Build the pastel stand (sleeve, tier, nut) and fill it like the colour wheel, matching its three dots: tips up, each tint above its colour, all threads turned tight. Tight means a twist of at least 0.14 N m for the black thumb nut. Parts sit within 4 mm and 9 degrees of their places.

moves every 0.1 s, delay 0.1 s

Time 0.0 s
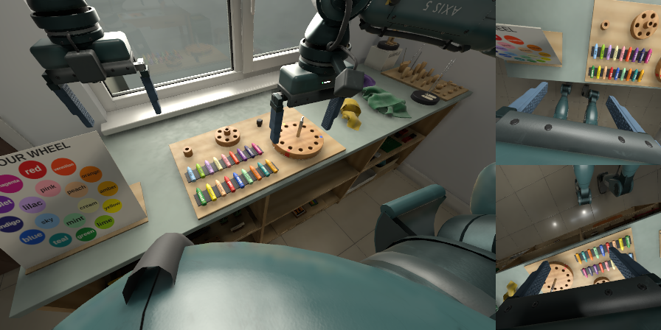C549 R528561326501600499407500464110e602517314 L442553327499600500593501536110e396510268 E479549

hold
B501499500
B502495501
B504489503
B506483505
B508479506
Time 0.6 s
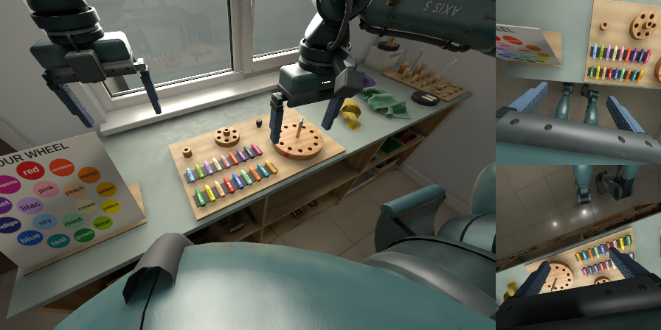C549 R528561326501600499407500464110e602517315 L442553327499600500593501537110e397510268 E479549

B510475506
B511471507
B512468508
B513466509
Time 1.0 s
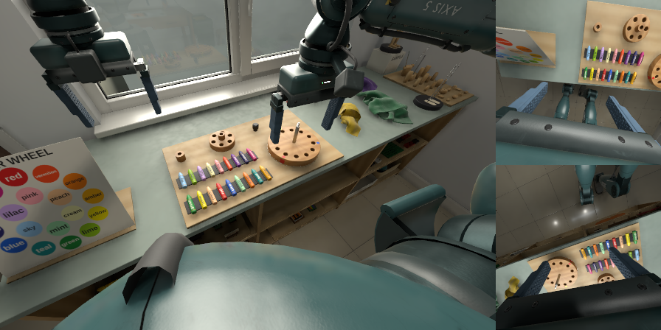C549 R528561326501600499407500464110e603517316 L442553327499600500593501537110e398510269 E479549

B514464509
B514463510
B514464510
B514465509
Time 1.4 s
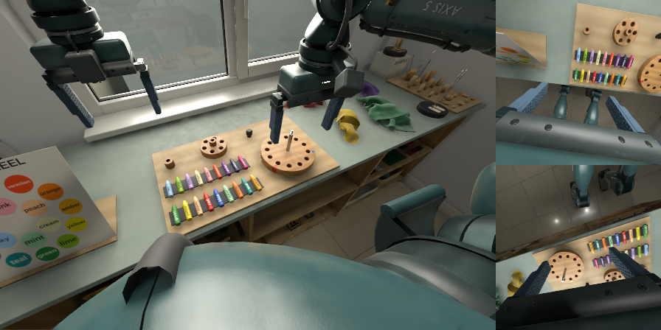C549 R528561326501600499407500464110e603517316 L442553327499600500593501537110e398510269 E479549

B513466508
B512468508
B511472508
B509476507
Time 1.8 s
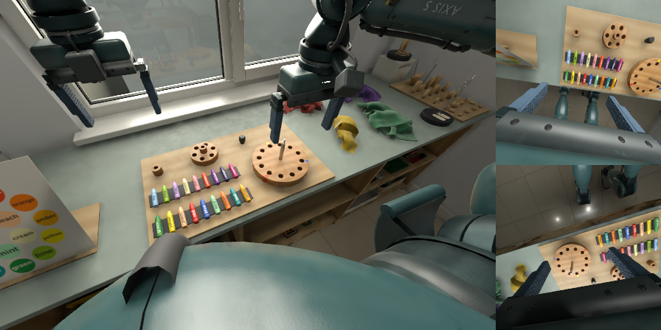C549 R528561326500600499407500464110e602517315 L442553327499600500593501537110e397510268 E479549

B507480505
B505485503
B504491502
B502496501
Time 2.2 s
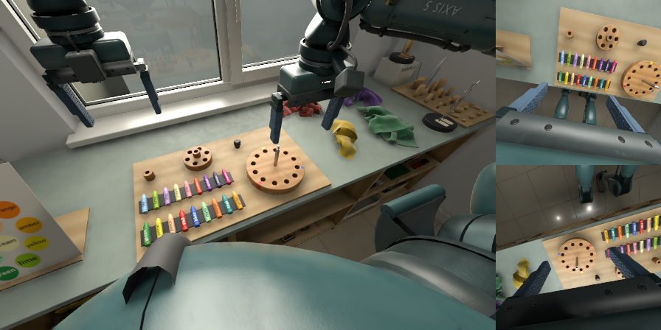C549 R528561326500600499407500464110e601517314 L442553327499600500593501537110e396510268 E479549

hold
B500499501
B501498501
B501497501
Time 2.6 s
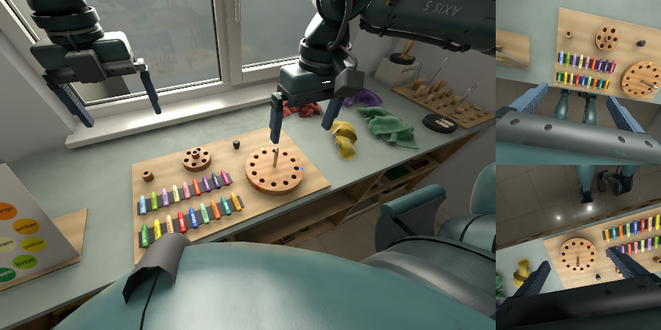C549 R528561326501600499407500464110e602517314 L442553327499600500593501537110e397510268 E479549

B502496501
B502495501
B502494501
B502494501
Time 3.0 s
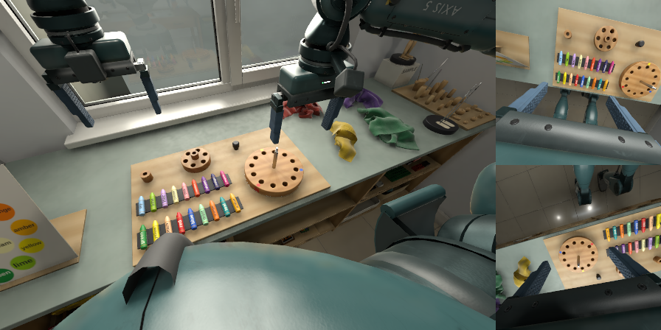C549 R528561326501600499407500464110e602517314 L442553327499600500593501537110e396510268 E479549

B502493502
B503493502
B503492502
B503492502
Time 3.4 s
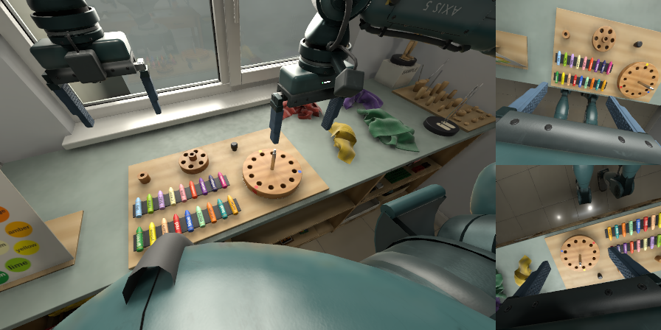C549 R528561326501600499407500464110e602517314 L442553327499600500593501537110e396510268 E479549

B503491503
B504490503
B504490502
B504490502
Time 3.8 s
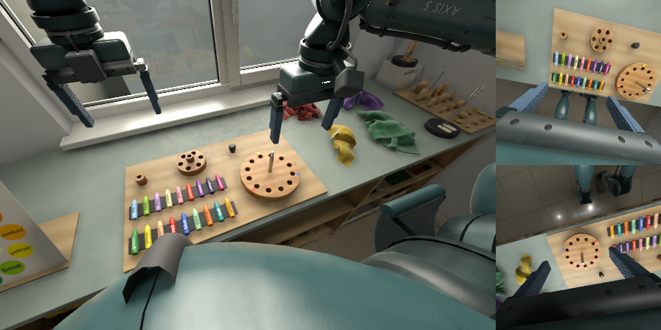C549 R528561326501600499407500464110e602517315 L442553327499600500593501537110e397510268 E479549

B504490503
B504490503
B504490502
B504490502
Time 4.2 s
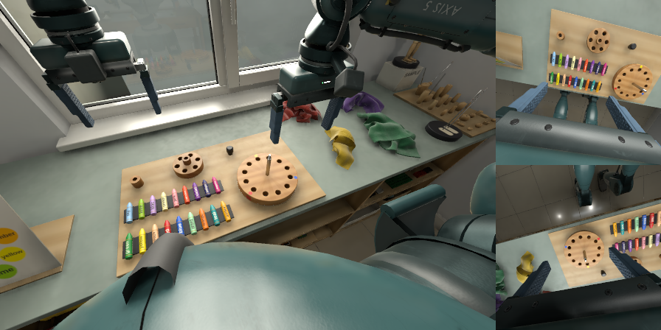C549 R528561326501600499407500464110e602517315 L442553327499600500593501537110e397510268 E479549

B503490503
B503490503
B503491502
B504491502
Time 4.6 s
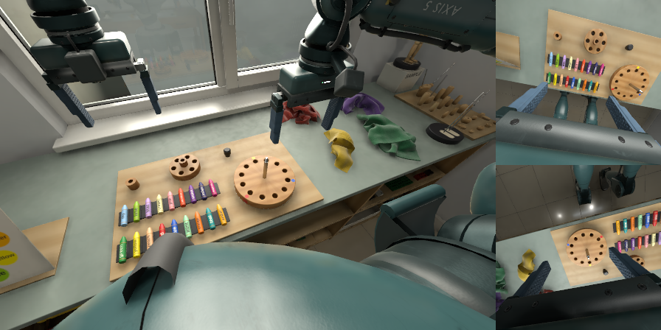C549 R528561326501600499407500464110e602517315 L442553327499600500593501537110e397510268 E479549

B504492502
B503492502
B503492502
B502493502
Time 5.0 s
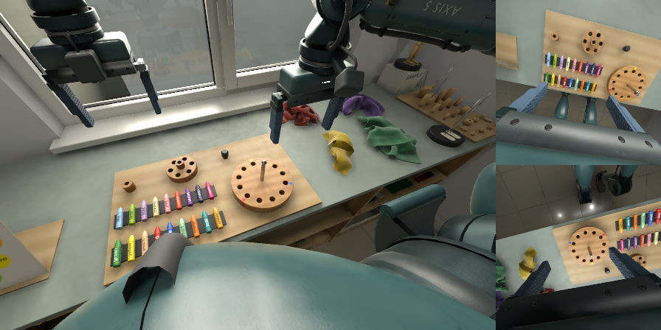C549 R528561326501600499407500464110e602517315 L442553327499600500593501537110e397510268 E479549

B502494502
B502495502
B502495501
B502496501
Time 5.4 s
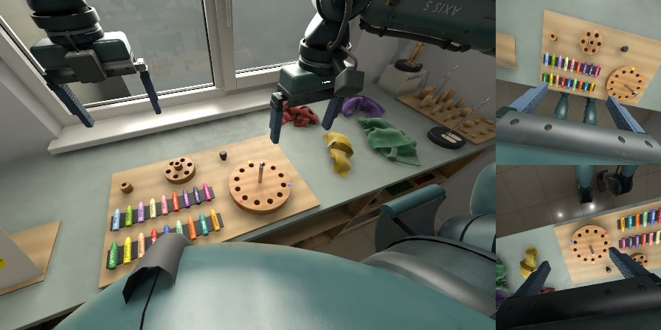C549 R528561326501600499407500464110e602517314 L442553327499600500593501537110e396510268 E479549

B501497501
hold
B500499500
hold
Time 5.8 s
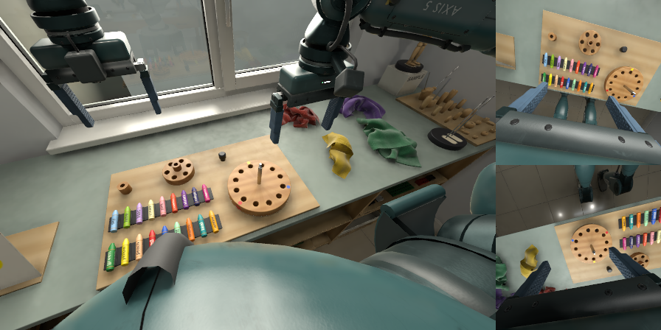C549 R528561326501600499407500464110e602517314 L442553327499600500593501537110e396510268 E479549

hold
hold
hold
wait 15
E512500
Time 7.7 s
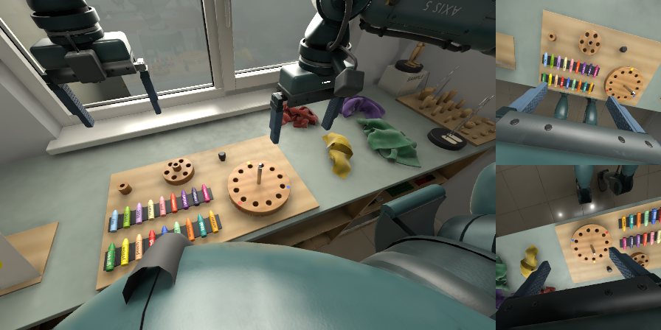C549 R528561326501600499407500464110e602517314 L442553327499600500593501537110e396510268 E479549

E536500
E560499
E569499
E555499
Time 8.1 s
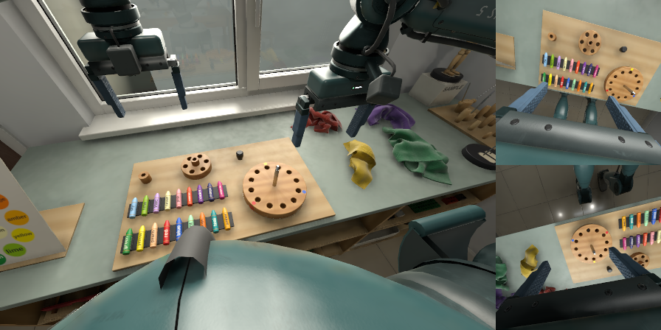C549 R543561320500600499402500479110e613517297 L458553335499600500598501521110e404510284 E488549

hold
hold
hold
hold
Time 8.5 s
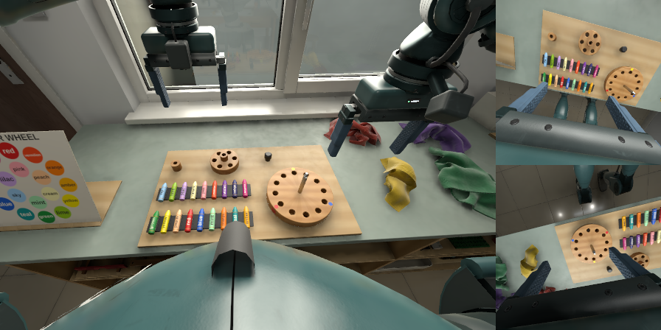C549 R556561313500600499400500494110e622517280 L474553341499600500600501507110e413510298 E497549

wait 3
R500503500 L500503500
R500510500e500509500 L500510500e500509500
R500518500e500518500 L500518500e500518500
R500524500e500523500 L500524500e500523500
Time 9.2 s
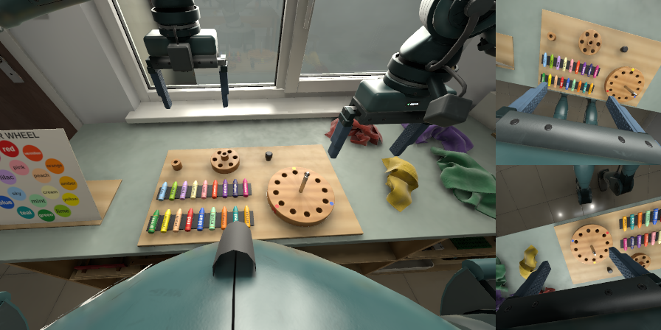C549 R556562313500600499400500494110e622518280 L474554341499600500600501507110e413510298 E497549

R500525500e500524500 L500525500e499524500
R500525500e500524500 L500525500e499524500
R500523500e500523500 L500523500e500523500
R500522500e500522500 L500522500e500522500
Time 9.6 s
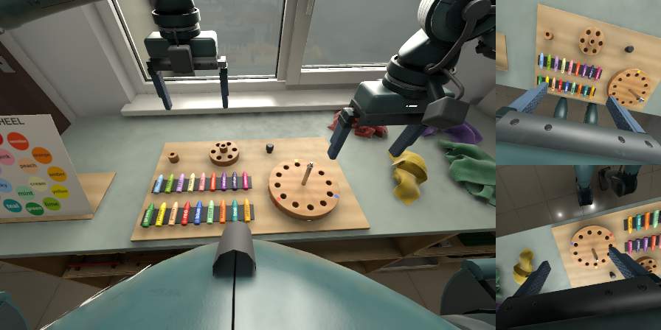C549 R556563313500600499400500494110e622518280 L474555341499600500600501507110e412510298 E497549

R500517500e500520500 L500517500e501520500
R500509500e499514500 L500509500e501513500
hold
R500500500
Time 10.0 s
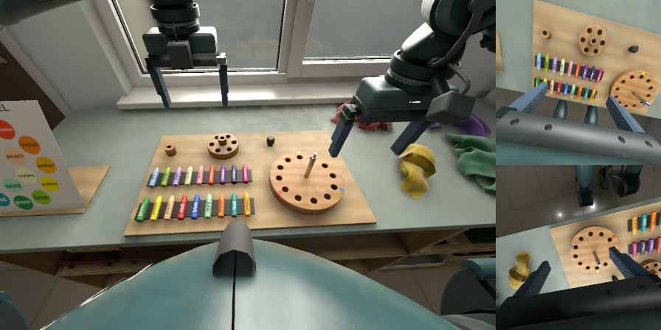C549 R556561313500600499400500494110e622517280 L474553340499600500600501506110e413510298 E497549

hold
hold
R501501500500500500460 L499502501500500500460
R503500500500500500460 L494508504500500500460
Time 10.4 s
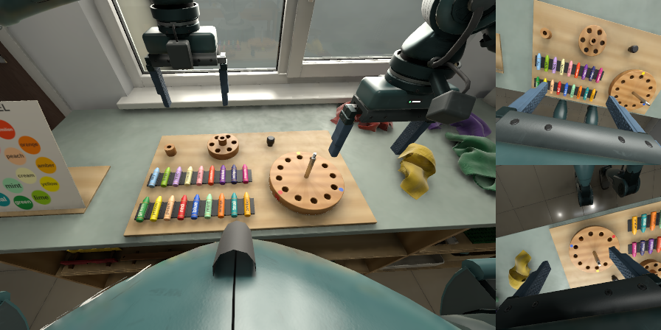C549 R556561313500600499400500494108e622518280 L474553341499600500600501506109e413510298 E497549

R505500500500500500460 L488515507500500500460
R510499500500500500460 L479525513500500500460
R516498499500500500460 L472533517500500500463
R522497499500500500460 L468538519
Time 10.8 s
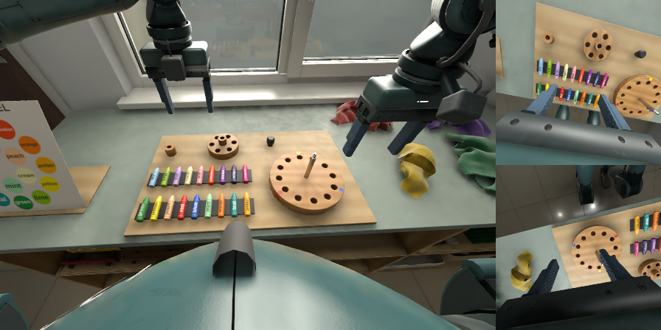C549 R560561313500600499400500494068e625519277 L465563346499600500600501506069e408516298 E497549

R525496499500500500461 L467539520
R527496499 L467538520e487517496
R527497499 L468538520500500499500e489516496
R528497499 L468538519
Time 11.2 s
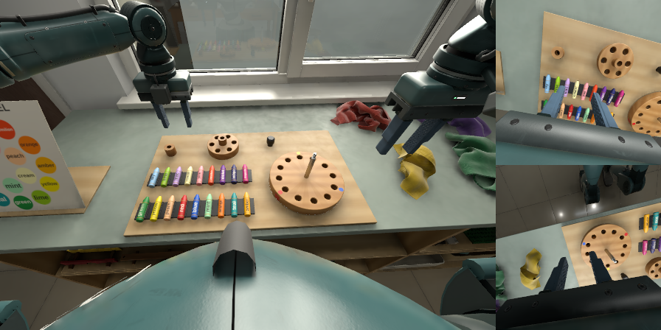C549 R570559313500600499400500494036e628522271 L453578353499600500600501506050e403522297 E497549

R526497500 L468538520
R521501500500500499500 L468538520
R516506500 L470536518
R509507500 L480528512
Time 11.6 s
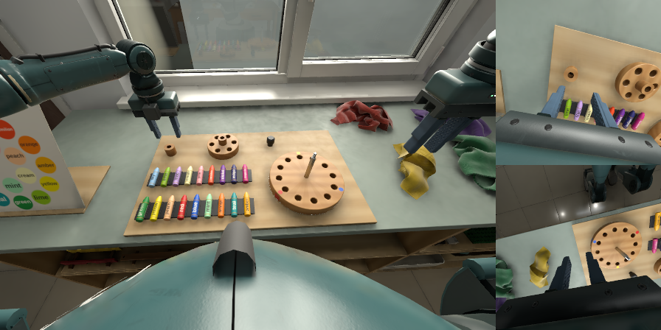C549 R581559313500600499400500494029e632527262 L437596362500600499600500506050e401533296 E497549

R503505500 L491518506
R500503500 L498511502
R500502500 L499507501501499500500
L499504501
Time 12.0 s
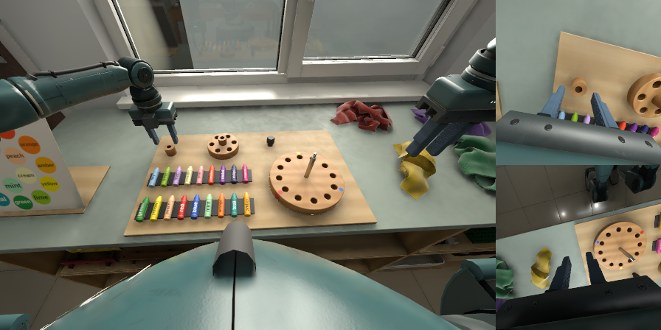C549 R582561313500600499400500494029e633528262 L435602363500600500600500506050e401536297 E497549

hold
hold
hold
L500507500
L500515500e502503502
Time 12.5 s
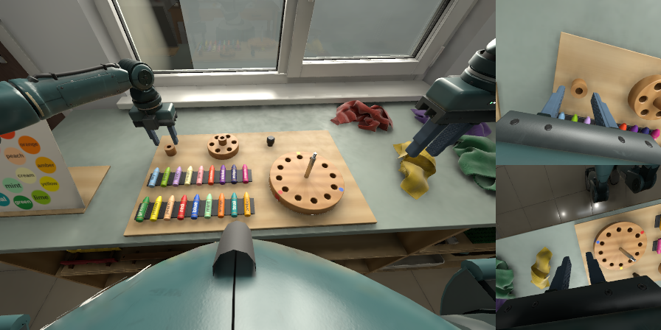C549 R582561313500600499400500494029e633528262 L434603364500600500600500507050e401537297 E497549

L500517500
L500514500
L500510499
L500506500
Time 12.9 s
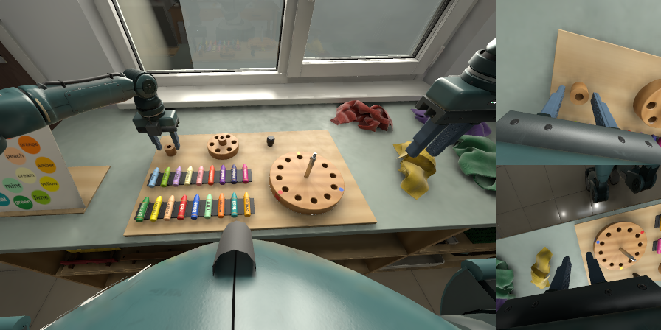C549 R582561313500600499400500494029e633528262 L434609363500600500600500507050e401538297 E497549

hold
L500501500
L500500500500500500474
hold
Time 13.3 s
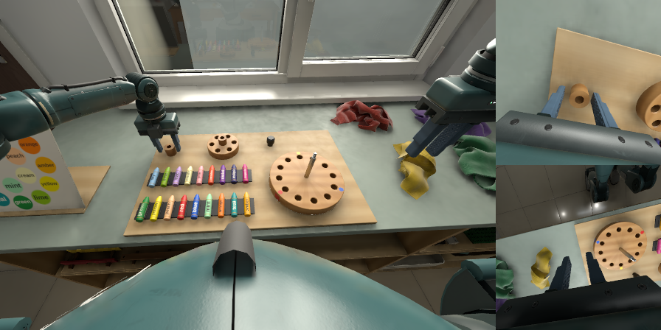C549 R582561313500600499400500494029e633528262 L434611363500600500600500507050e402539297 E497549

hold
hold
hold
hold
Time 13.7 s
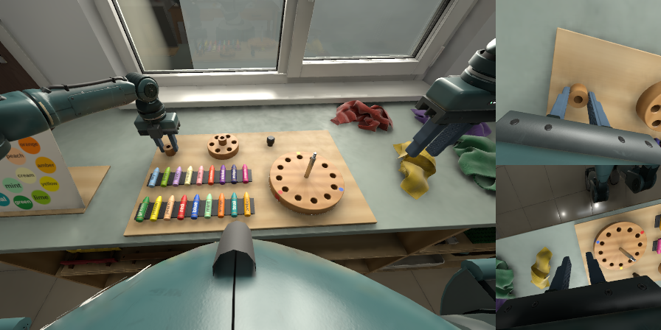C549 R582561313500600499400500494029e633528262 L434611363500600500600500507033e402539297 E497549

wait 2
L501491500
L504482499
L519477494
L536478489
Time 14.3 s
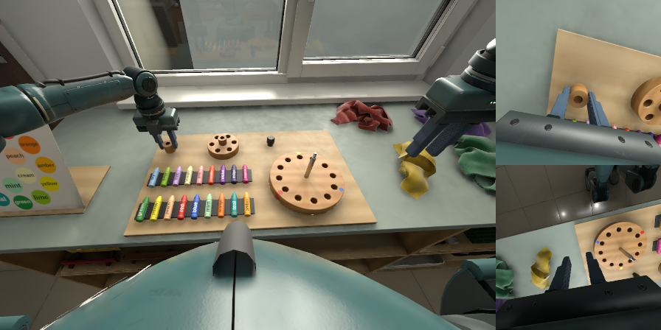C549 R582561313500600499400500494029e633528262 L438604362500600500600500507033e402536297 E497549

L546481486
L548483485e516487509
L549484485
L549484486
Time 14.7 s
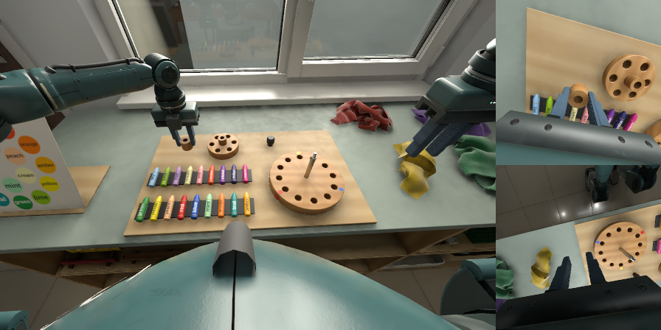C549 R582561313500600499400500494029e633528262 L458597357500600501600500507033e408531301 E497549

L549485485499501500500
L549484485
L548484485
L548484486e531489509
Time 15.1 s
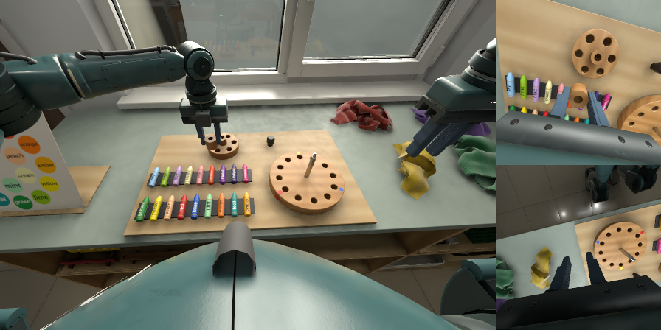C549 R582561313500600499400500494029e633528262 L480590350500600500600500506033e419529305 E497549

L549484486e534488508
L549484486
L548485485
L548484486
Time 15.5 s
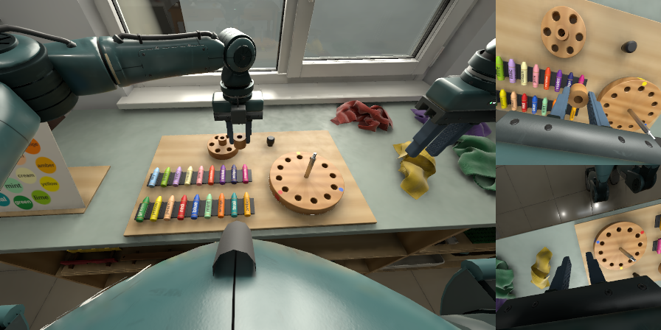C549 R582561313500600499400500494029e633528262 L501583344500600500600500506033e434525308 E497549

L549484486
L549485486e542490498
L549485485
L548484486
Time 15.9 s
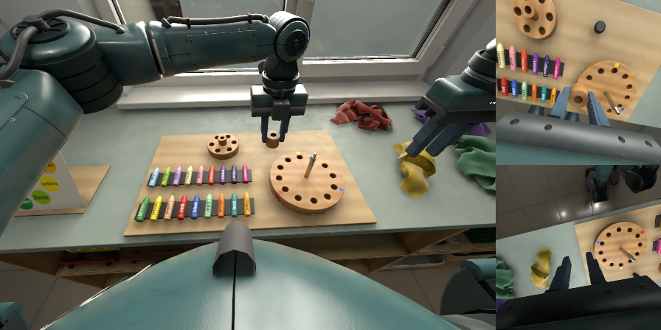C549 R582561313500600499400500494029e633528262 L522576338500600500600500506033e453521308 E497549

L548484486
L546486487
L534497490500500500500
L519506494
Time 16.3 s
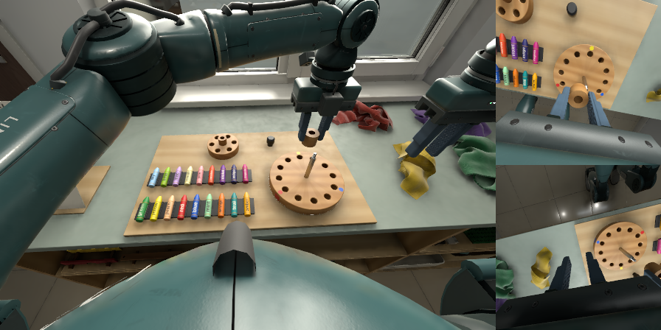C549 R582561313500600499400500494029e632528262 L539571333500600500600500506033e468520305 E497549

R499500500 L507507498
hold
hold
hold
hold
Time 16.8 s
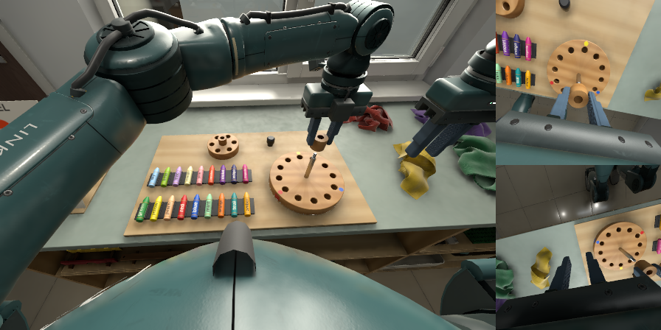C549 R581561312500600499400500494029e633528262 L542573332500600500600500507033e473522303 E497549

L501507500
L501514499
L501517499
L500516500e499504501
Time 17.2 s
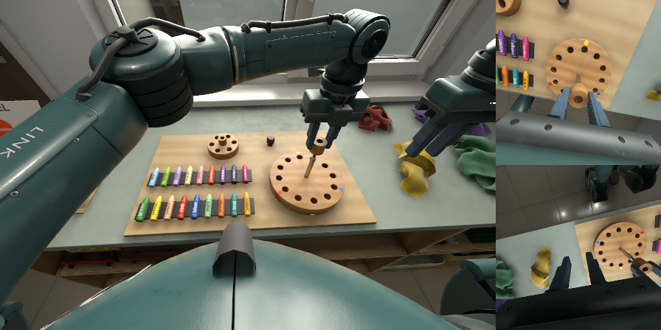C549 R581561312500600499400500494029e633528262 L543577332500600500600500506033e473523303 E497549

L500515501
L500513500
L500513500
L499512500
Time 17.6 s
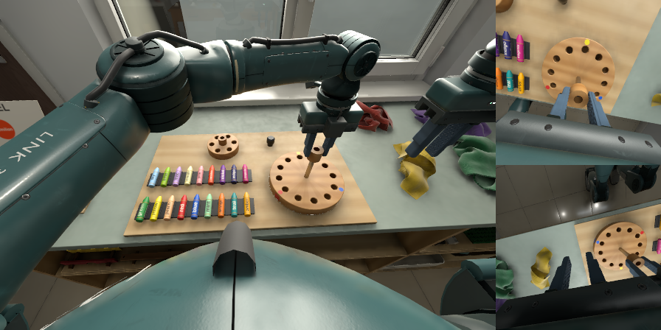C549 R582561312500600499400500494029e633528262 L543584332500600500600500506033e473526304 E497549

L500508500
hold
L500500500
hold
L500501500
L500506500
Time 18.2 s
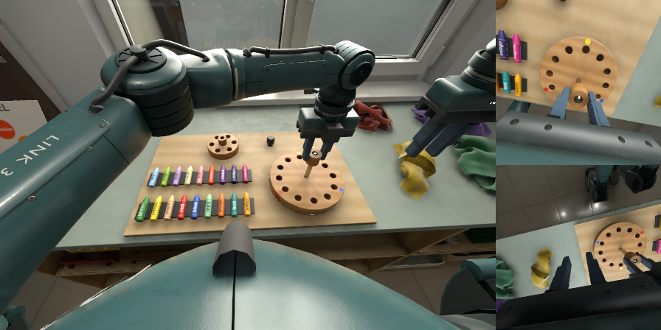C549 R582561312500600499400500494029e633528262 L543586332500600500600500506033e473527304 E497549

L500514500
L500522501
L500528501
L499528500
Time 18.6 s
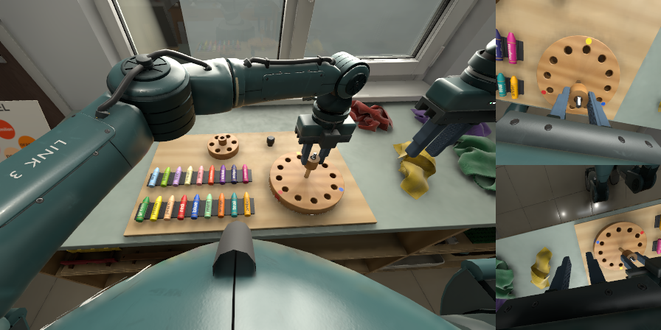C549 R581561312500600499400500494029e633528262 L543591332500600500600500506033e473530304 E497549

L500524501
L500517501
L500511501500500500514
L499505501
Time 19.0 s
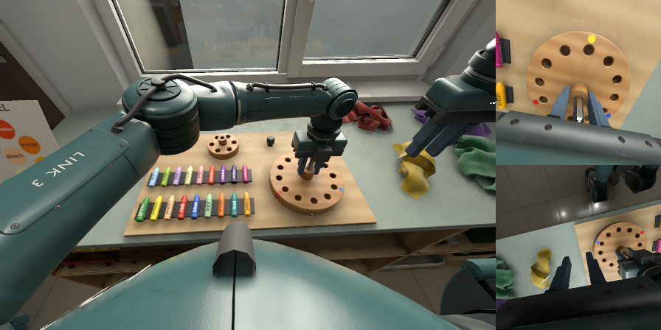C549 R581561313500600499400500494029e633528262 L543602332500600500600500506033e473537305 E497549

hold
hold
L500500500
Re500500500 L500492500e500491500
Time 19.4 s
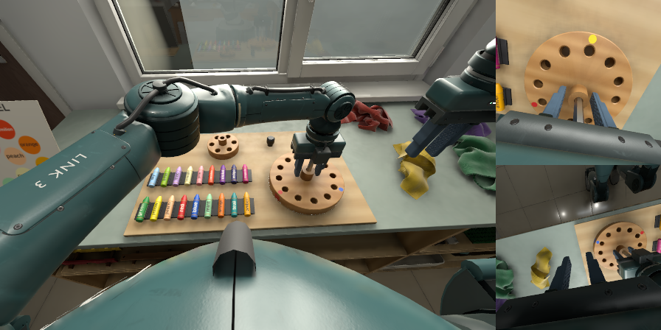C549 R581561313500600499400500494029e633528262 L543603333500600500600500506047e473537305 E497549

L500480499
L500463499
L499452500500500500497
L494449504
